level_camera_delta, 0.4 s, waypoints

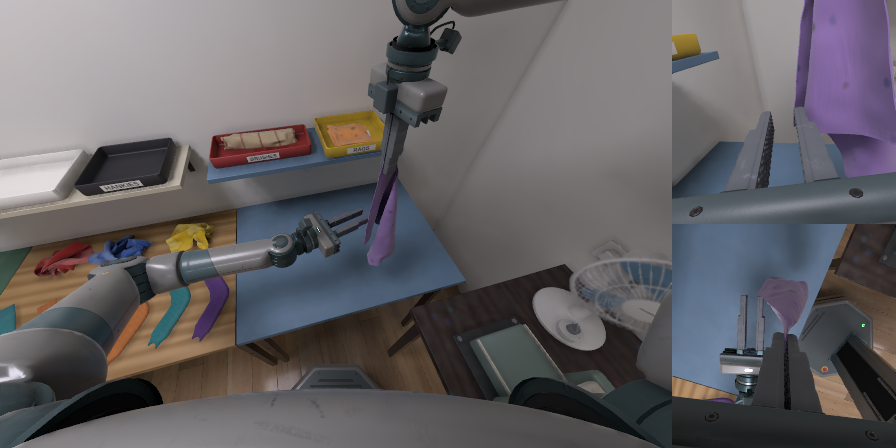R 108 291 381, 1 100 -1, 46 -1 -89, 2. L 80 524 442, 85 7 52, 52 0 -86, 24. Base. Head 0 52. Camera 807, 0 79 62, 100 0 0

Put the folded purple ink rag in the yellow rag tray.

R500500500500500500498 L516501508500500500500 B500500500 E500500
